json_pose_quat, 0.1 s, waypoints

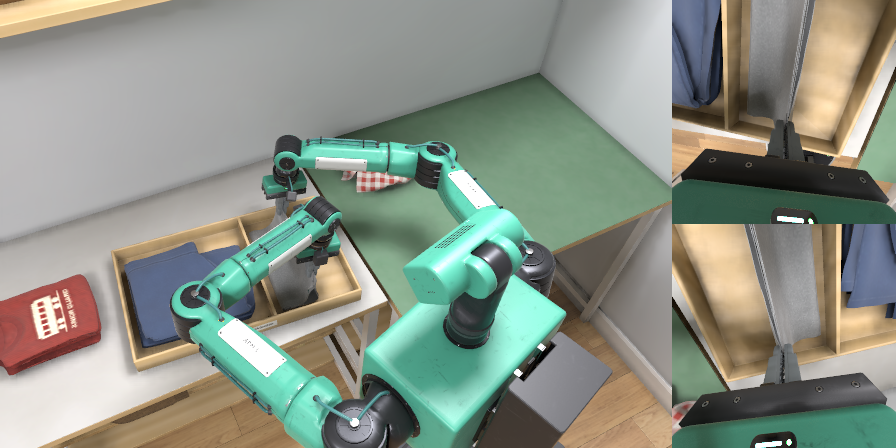R 729 -141 885, 6 12 -99, 38 92 13, 3. L 519 -60 883, 5 12 -99, -38 -91 -13, 3. Base. Camera -163 559 2166, 45 -46 -76, -70 -72 3
{"right": {"position": [0.729, -0.141, 0.885], "rotation": [0.015, 0.194, 0.979, 0.064], "gripper": 0.003}, "left": {"position": [0.519, -0.060, 0.883], "rotation": [0.064, -0.978, 0.197, -0.012], "gripper": 0.003}, "base": [0.000, 0.000, 0.000]}

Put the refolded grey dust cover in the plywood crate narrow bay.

{"right": {"position": [0.719, -0.164, 0.857], "rotation": [0.014, 0.193, 0.979, 0.056], "gripper": 0.000}, "left": {"position": [0.509, -0.083, 0.855], "rotation": [0.053, -0.979, 0.196, -0.007], "gripper": 0.000}}
